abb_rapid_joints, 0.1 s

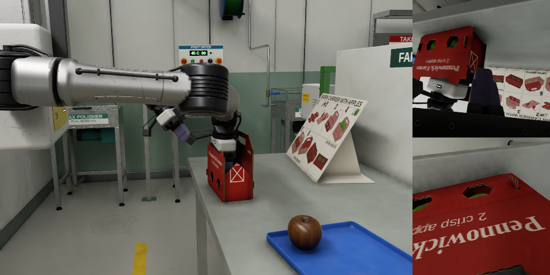R joints 87 11 -104 82 92 -68 70, 537 36 916, -2 14 -99, 0 99 14, 64. L joints 75 58 -87 136 47 -62 53, 447 163 999, 54 -35 -77, 54 84 0, 0. Torso joints 342. Base. Camera 247 -994 1209, 22 96 -18, 97 -23 -2
T_ROB_R: MoveAbsJ [86.7,11.1,-103.9,82.4,92.2,-68.0,70.4], vmax, fine, tool0;
T_ROB_R: g_MoveTo 64.3;
T_ROB_L: MoveAbsJ [75.0,58.2,-86.8,136.3,46.7,-62.2,53.3], vmax, fine, tool0;
T_ROB_L: g_MoveTo 0.0;
Set_torso [342.4];
Set_base [0.0,0.0,0.0];

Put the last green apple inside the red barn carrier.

T_ROB_R: MoveAbsJ [86.3,11.2,-104.2,82.6,91.4,-67.5,70.8], vmax, fine, tool0;
T_ROB_R: g_MoveTo 58.0;
T_ROB_L: MoveAbsJ [75.0,58.1,-86.8,136.3,46.7,-62.2,53.4], vmax, fine, tool0;
T_ROB_L: g_MoveTo 0.3;
